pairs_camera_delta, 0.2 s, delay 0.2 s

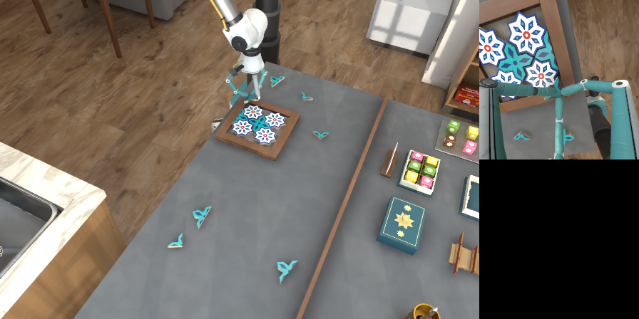R 35 -202 1368, 0 64 76, -31 -73 61, 10, tips 0 -12 167, 10 5 168, -9 6 167. Base. Camera 967, 0 -63 -78

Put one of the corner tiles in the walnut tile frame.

position x=-4 y=+8 z=+9 rotation rx=+1.1 ry=+0.0 rz=+0.0 grip=-10 thumb thumb_x=+0 thumb_y=+3 thumb_z=-2 index index_x=-4 index_y=-3 index_z=-2 middle middle_x=+4 middle_y=-3 middle_z=-2 | base forward=+0 left=+0 turn_left=+0.0
